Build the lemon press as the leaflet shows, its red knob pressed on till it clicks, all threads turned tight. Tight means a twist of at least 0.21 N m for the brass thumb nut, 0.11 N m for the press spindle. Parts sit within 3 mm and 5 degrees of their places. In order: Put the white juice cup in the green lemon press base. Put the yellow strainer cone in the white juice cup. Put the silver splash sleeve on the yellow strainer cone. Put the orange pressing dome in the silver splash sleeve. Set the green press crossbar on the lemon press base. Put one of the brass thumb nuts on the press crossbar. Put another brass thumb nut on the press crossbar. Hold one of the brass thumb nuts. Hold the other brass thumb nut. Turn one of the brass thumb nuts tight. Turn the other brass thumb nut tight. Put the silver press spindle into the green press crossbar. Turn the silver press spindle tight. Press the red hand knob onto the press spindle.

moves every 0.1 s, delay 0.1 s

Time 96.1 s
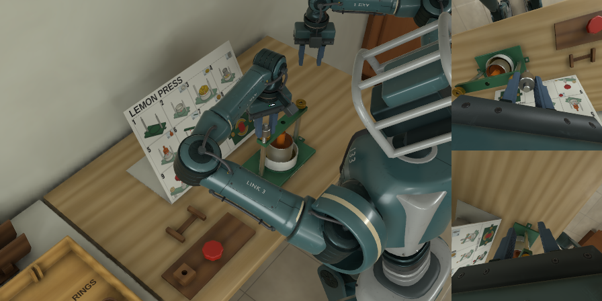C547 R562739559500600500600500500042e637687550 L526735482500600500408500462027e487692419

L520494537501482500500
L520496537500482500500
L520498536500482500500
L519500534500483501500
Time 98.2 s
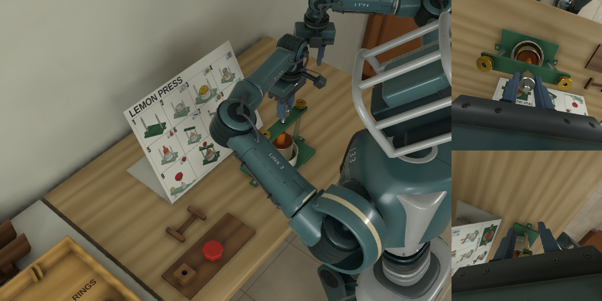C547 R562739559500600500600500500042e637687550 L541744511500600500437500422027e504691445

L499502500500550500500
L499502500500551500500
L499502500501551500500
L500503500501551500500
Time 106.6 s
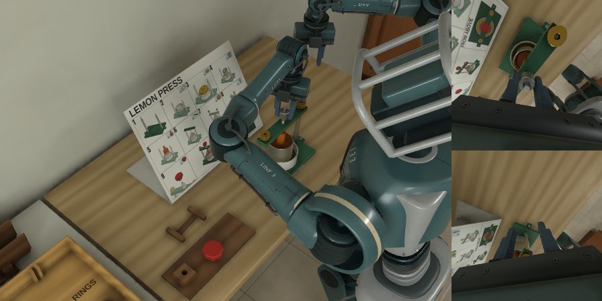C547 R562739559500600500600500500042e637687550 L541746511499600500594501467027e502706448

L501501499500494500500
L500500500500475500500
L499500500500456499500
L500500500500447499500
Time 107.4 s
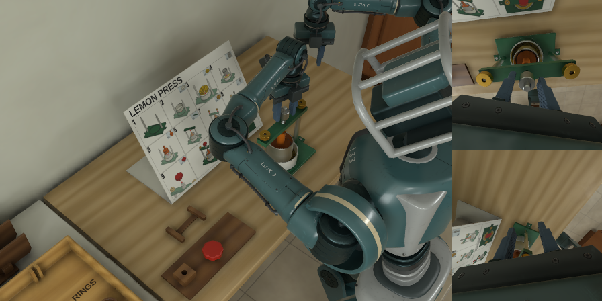C547 R562739559500600500600500500042e637687550 L541746511500600500580500560041e502705448

L500500500499445499500
L500500500500445500500
L500500500500446500500
L501500500500446500500
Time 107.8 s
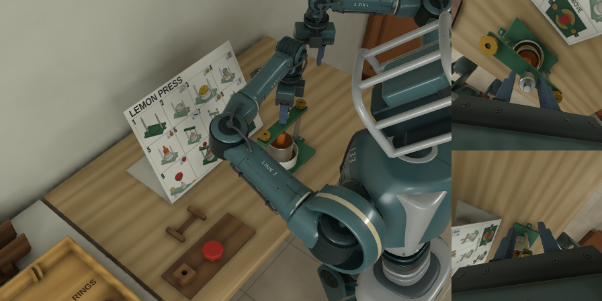C547 R562739559500600500600500500042e637687550 L541746511500600499510501599041e502703447

L500499500500445500500
L500499500500445500500
L500500500500445499500
L500501500500445499500e501491498
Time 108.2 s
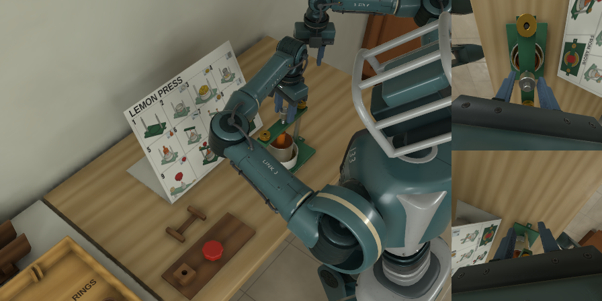C547 R562739559500600500600500500042e637687550 L541746511500600500434500575041e502701447

L499500500500446500500
L500499500500446500500
L500500500500445500500
L500500500499445499500
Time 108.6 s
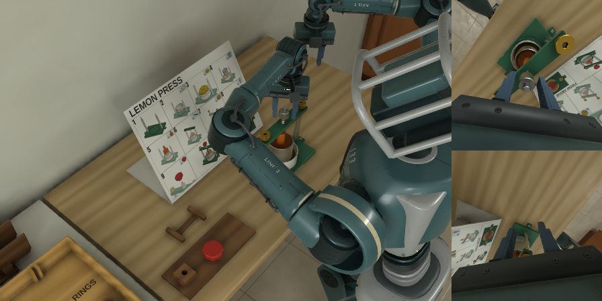C547 R562739559500600500600500500042e637687550 L541746511500600500401500514041e503697446

L500500500500445499500
L500500501500445500500
L500500500499448500500
L499500500499461500500
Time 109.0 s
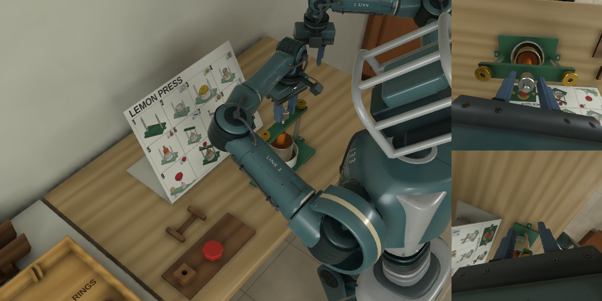C547 R562739559500600500600500500042e637687550 L541746511500600501430501429041e503694445

L500500500500475500473
L500500500500487500500
L500500500500498500500
L500500500500521500500
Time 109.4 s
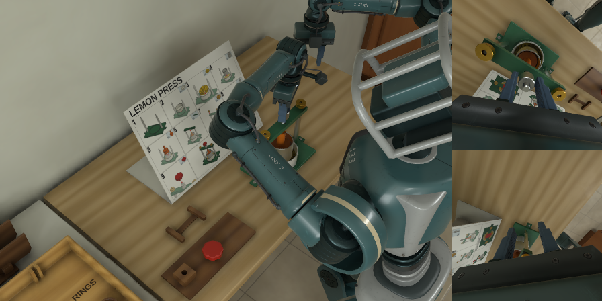C547 R562739559500600500600500500042e637687550 L541746511500600500466500406028e504692445

L500500500500544500500
L500500500500554500500
L500500500501555500500
L500500500501555500500
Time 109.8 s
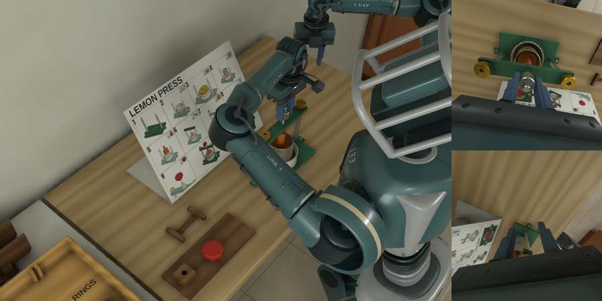C547 R562739559500600500600500500042e637687550 L541746511500600500423500436027e503695446

L500501500501555500500
L500501500501555500500
L500501500501555500500
L501501500501556500500
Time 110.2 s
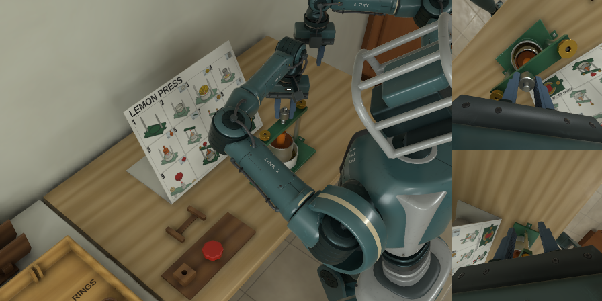C547 R562739559500600500600500500042e637687550 L541746511500600500400500503027e503698447

L501501500501556500500
L501501500501555500500
L501501500501555500500
L501501499501555500500
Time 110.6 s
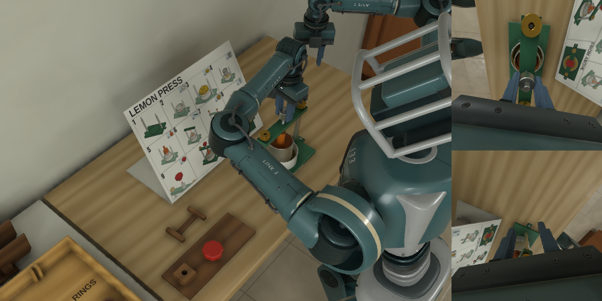C547 R562739559500600500600500500042e637687550 L541747511500600499443501582027e502701447

L501501499501555500500
L501501499501556500500
L501501499501556500500
L501501499500555500500
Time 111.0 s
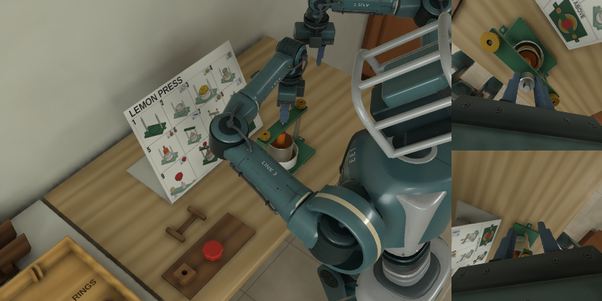C547 R562739559500600500600500500042e637687550 L541747511500600499512501599027e502704448

L501501499500555500500
L501501499501556500500
L501501499501556500500
L501501499500555500500
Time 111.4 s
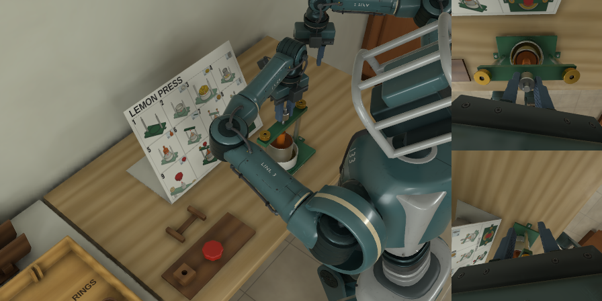C547 R562739559500600500600500500042e637687550 L541747511499600500587501549027e502706448

L501501499500553500500
L501501499500540500500
L501500499500525500500
L501500499500512500500
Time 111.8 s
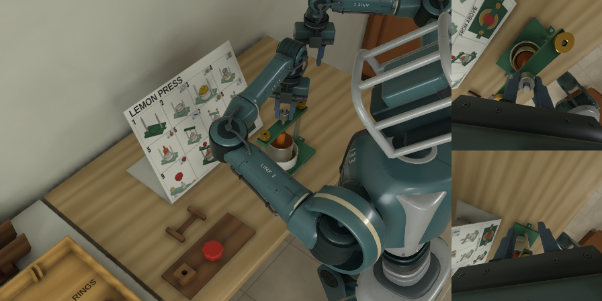C547 R562739559500600500600500500042e637687550 L541747511499600500598501478027e502707448

hold
hold
L500500499500499500514
L500500499500494500500
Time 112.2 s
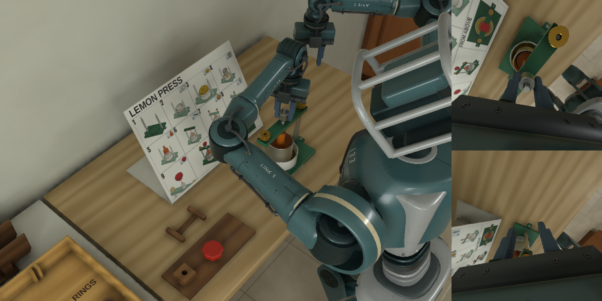C547 R562739559500600500600500500042e637687550 L541747511499600500595501468027e502707448

L500500499500475500500
L500500500500456500500
L500500500500447499500
L500500500500445499500
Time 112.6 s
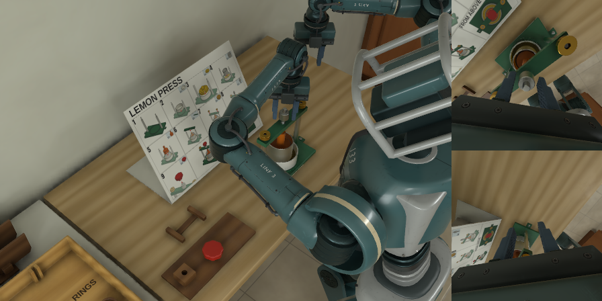C547 R562739559500600500600500500042e637687550 L541747511499600499600501502041e502707448

L500500500500445500500
L500500500500446500500
L500500500500446500500
L500500500500445500500
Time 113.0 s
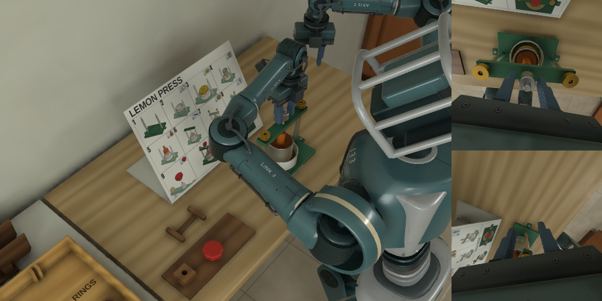C547 R562739559500600500600500500042e637687550 L541747511500600500566500575041e502705448

L500500500500445499500
L500500500500445499500
L500500500499445500500
L500500500499446500500
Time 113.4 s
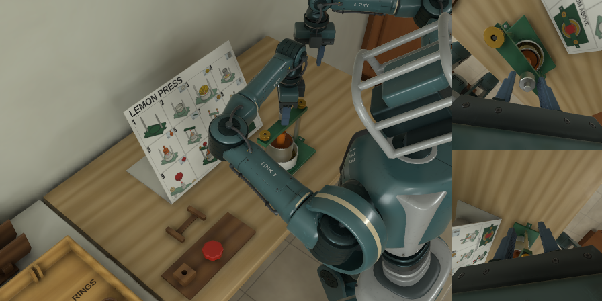C547 R562739559500600500600500500042e637687550 L541747511500600500490500599041e502704447

L500500501500446500500
L500500500500445500500e501491499
L500500500500445499500
L500500500500445499500
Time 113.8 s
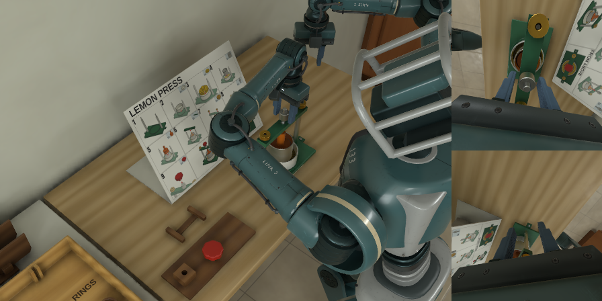C547 R562739559500600500600500500042e637687550 L541747511500600500427500568041e502701447

L500500500500445500500
L500500500500446500500
L500500500500446500500
L499499500499445500500
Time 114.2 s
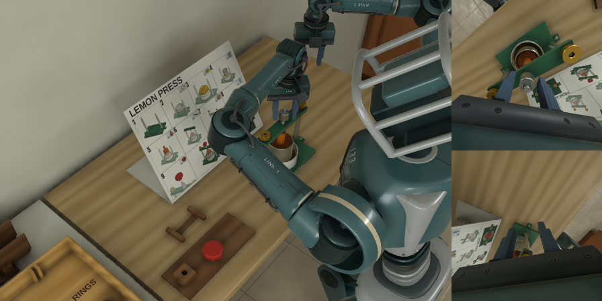C547 R562739559500600500600500500042e637687550 L542748511500600500402500483041e502698446

L500500500499445499500
L500500500500448500500
L500499500500461500500
L500500500500475500473
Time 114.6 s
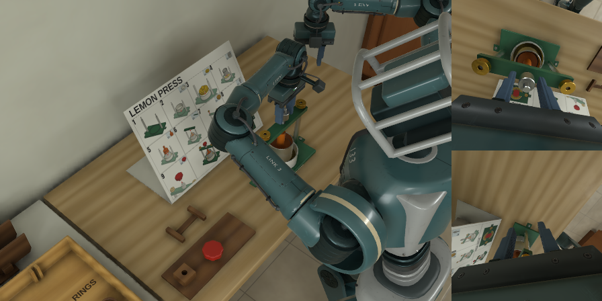C547 R562739559500600500600500500042e637687550 L541747511500600500437500422041e503695446

L500500500500487500500
L500500500500498500500
L500500500500521500500
L500500500500544500500
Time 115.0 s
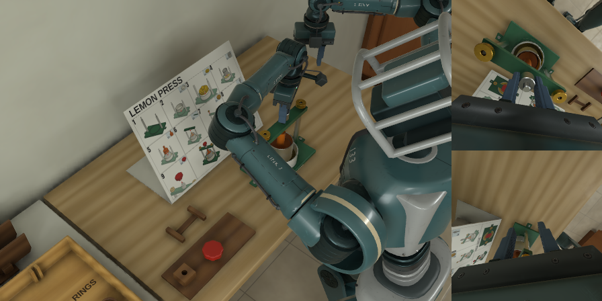C547 R562739559500600500600500500042e637687550 L541747511500600500465500406027e504694446

L500501500500554500500
L500501500500555500500
L500501500501555500500
L500501500501555500500
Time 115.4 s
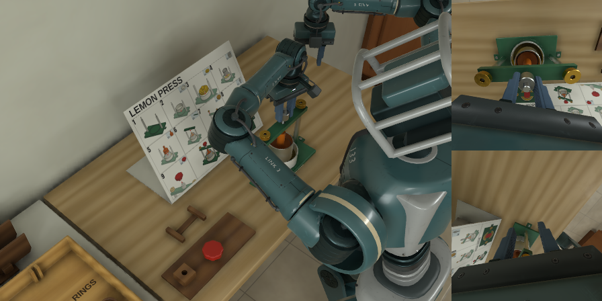C547 R562739559500600500600500500042e637687550 L541747511500600500412500453027e503697446

L500501500501555500500
L500501500501555500500
L501501500501556500500
L501501500501556500500
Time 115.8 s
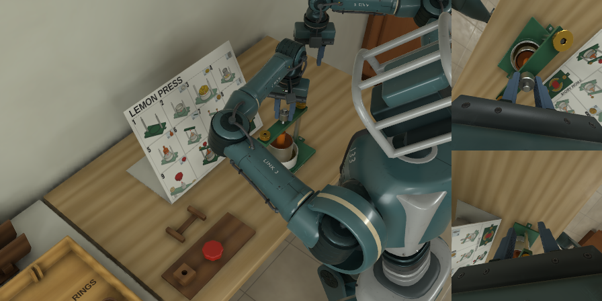C547 R562739559500600500600500500042e637687550 L541748511500600500406501533027e502700447

L501501500501555500500
L501501500501555500500
L501501500501556500500
L501501499501556500500
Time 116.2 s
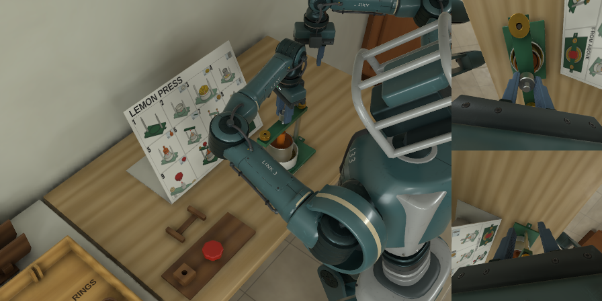C547 R562739559500600500600500500042e637687550 L541748511500600499461501592027e502703447

L501501499501555500500
L501501499501555500500
L501501499501556500500
L501501499501556500500
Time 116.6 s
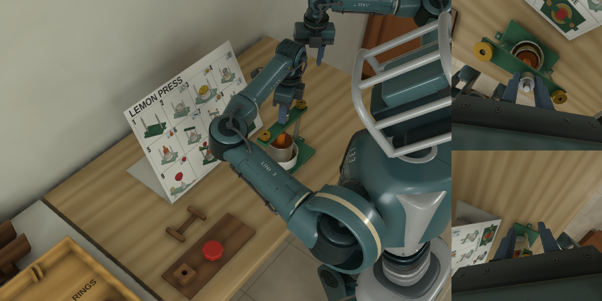C547 R562739559500600500600500500042e637687550 L541748511500600499542501591027e502705448

L501501499501555500500
L501501499501555500500
L501501499501556500500
L501501499500553500500
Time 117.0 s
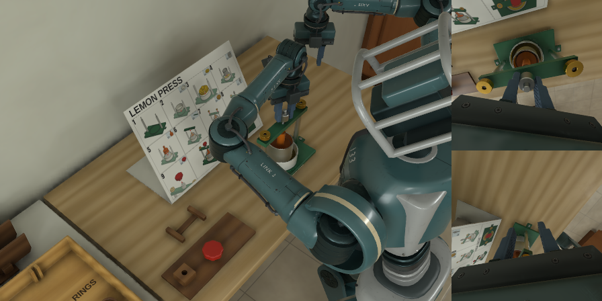C547 R562739559500600500600500500042e637687550 L541748511499600499592501540027e502707448

L501501499500540500500
L501501499500525500500
L500501499500512500500
hold
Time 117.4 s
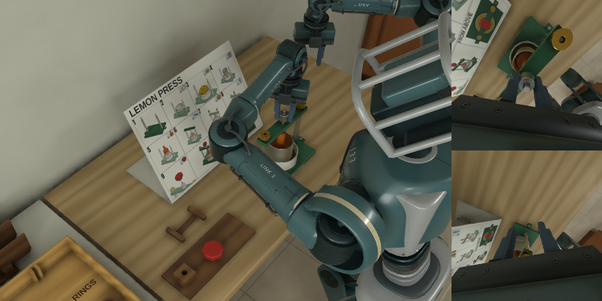C547 R562739559500600500600500500042e637687550 L541748511499600500596501474027e502708448

hold
L500500499500499500514
L500500499500494500500
L500500499500475500500
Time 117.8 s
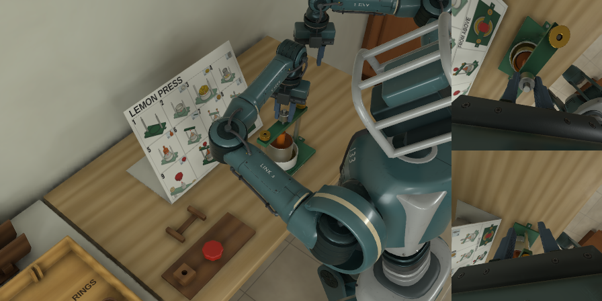C547 R562739559500600500600500500042e637687550 L541748511499600499594500467030e502708448

L500500500500456500500
L500500500500447500500
L500500500500445499500
L500500500500445499500
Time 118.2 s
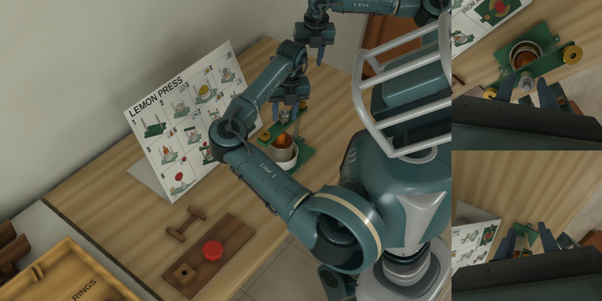C547 R562739559500600500600500500042e637687550 L541749511499600499598501522041e502707448

L500500500500446500500
L500500500500446500500
L500500500500445500500
L500500500500445500500
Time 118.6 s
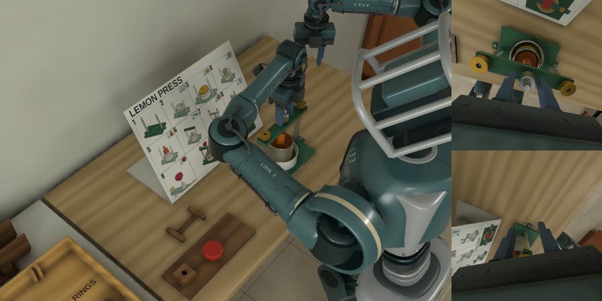C547 R562739559500600500600500500042e637687550 L541749511500600500550500586041e502705448

L500500500500445499500
L500500500500445499500
L500500500499445500500
L500500500499446500500
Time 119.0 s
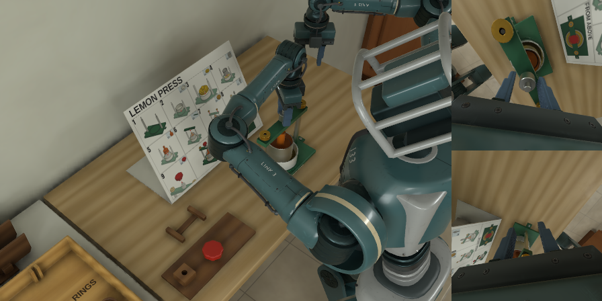C547 R562739559500600500600500500042e637687550 L541749511500600500470500595041e502704447

L500500500500446500500
L500500500500445500500e500491497
L500500500500445499500
L500500500500445499500
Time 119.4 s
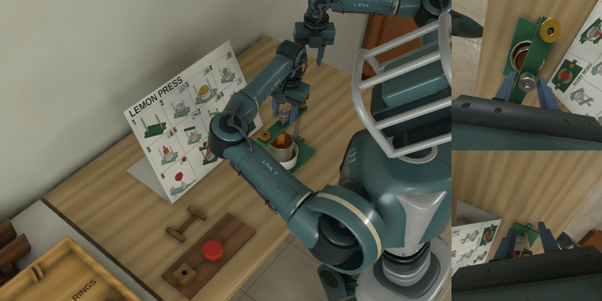C547 R562739559500600500600500500042e637687550 L541749511500600500410500543041e502701447

L500499500500446500500
L500500500499446500500
L500500500499445500500
L499500501500445500500
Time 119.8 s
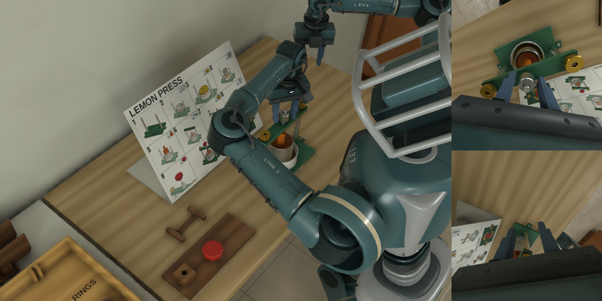C547 R562739559500600500600500500042e637687550 L541749511500600500407500463041e502698446

L500500500500448500500
L500500500500460500500
L500500500500475500473
L500500500500487500500
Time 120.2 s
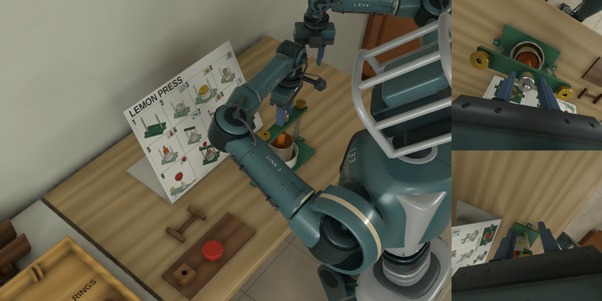C547 R562739559500600500600500500042e637687550 L541749511500600500456500410041e503695446

L500500500500498500500
L500500500500522500500
L500500500500544500500
L500500500500553500500
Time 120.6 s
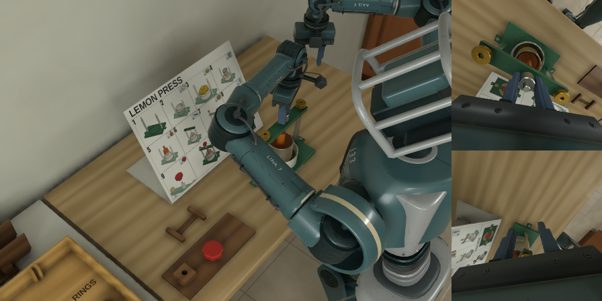C547 R562739559500600500600500500042e637687550 L541749511500600500454500411027e503695446

L500500500500555500500
L500500500500555500500
L500500500501555500500
L500500500501555500500
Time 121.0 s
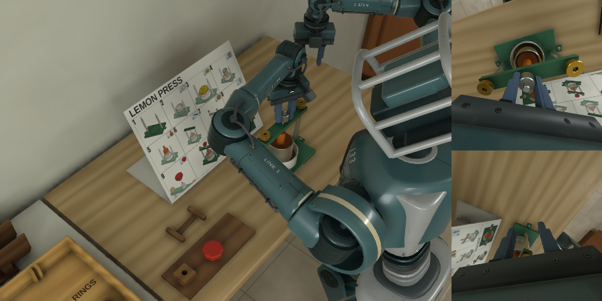C547 R562739559500600500600500500042e637687550 L541749511500600500407500463027e502699446

L500500500501555500500
L501501500501556500500
L501501500501556500500
L501501500501555500500
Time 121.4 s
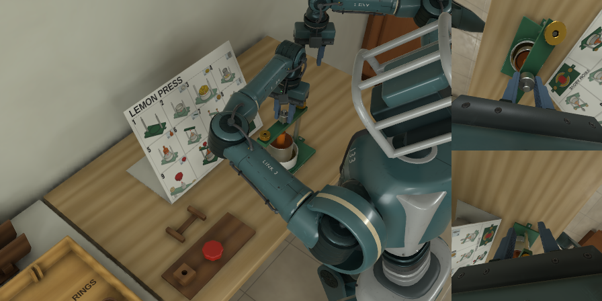C547 R562739559500600500600500500042e637687550 L541749511500600500415501553027e502702447

L501501500501555500500
L501501499501555500500
L501501499501556500500
L501501499501556500500
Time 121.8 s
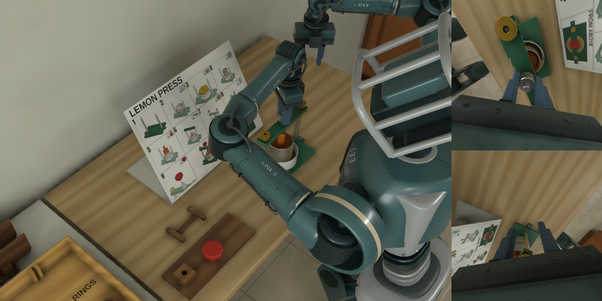C547 R562739559500600500600500500042e637687550 L541749511500600499481501598027e502704447

L501501499501555500500
L501501499501555500500
L501501499501556500500
L501501499501556500500
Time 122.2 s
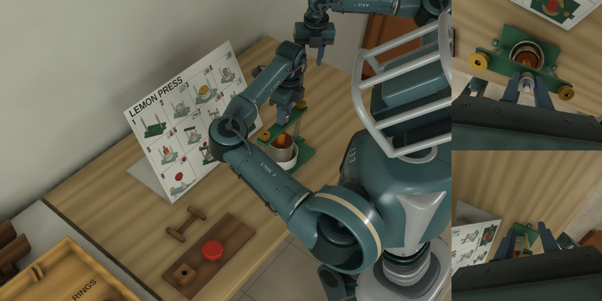C547 R562739559500600500600500500042e637687550 L541749511500600499560501580027e502706448

L501501499501555500500
L501501499501555500500
L501501499501553500500
L501501499501540500500
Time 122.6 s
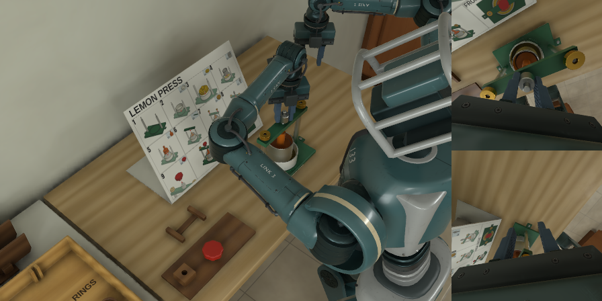C547 R562739559500600500600500500042e637687550 L541750511499600499600501510027e502708448

L501500499500525500500
L501500499500513500500
hold
hold
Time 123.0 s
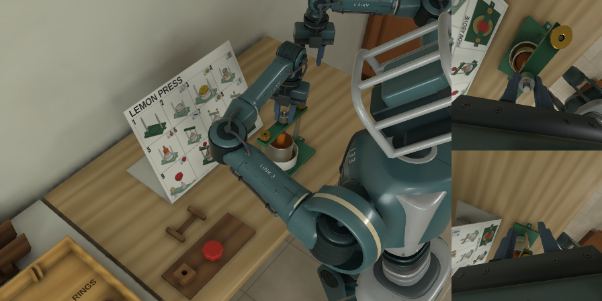C547 R562739559500600500600500500042e637687550 L541750511499600500594501467027e502708448

L500500499500498500514
L500500499500494500500
L500500499500475500500
L500500500500456500500
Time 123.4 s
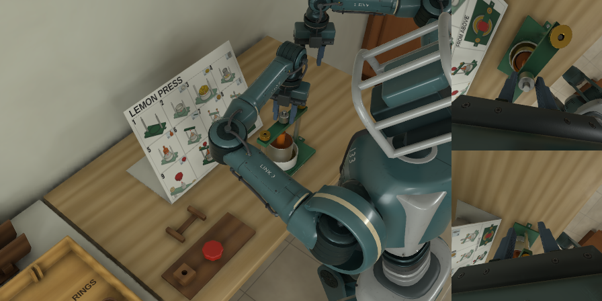C547 R562739559500600500600500500042e637687550 L541750511499600500595500468035e502708448

L500500500500447500500
L500500500500445499500
L500500500500445499500
L500500500500445500500
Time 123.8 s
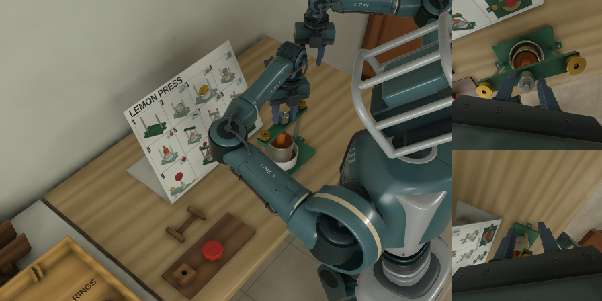C547 R562739559500600500600500500042e637687550 L541750511499600499595501532041e502707448

L500500500500445500500
L500500500500446500500
L500500500500446500500
L500500500500445499500
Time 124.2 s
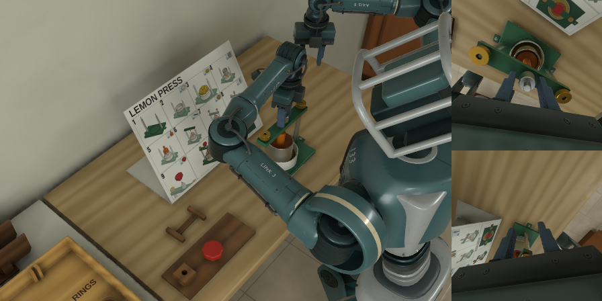C547 R562739559500600500600500500042e637687550 L541750511500600500531500595041e502706448

L500500500500445499500
L500500500499445500500
L500500500499445500500
L500500500500445500500
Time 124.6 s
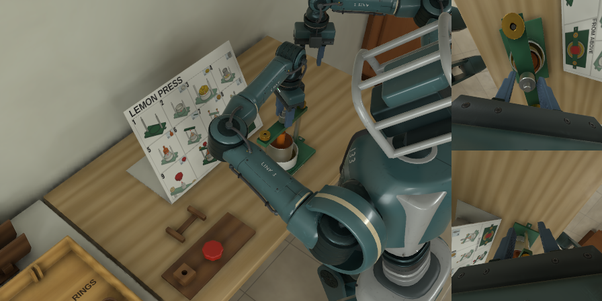C547 R562739559500600500600500500042e637687550 L541750511500600500461500592041e502704447

L500500500500446500500
L500500500500446500500e500490497
L500500500500445500500
L500499500500445499500
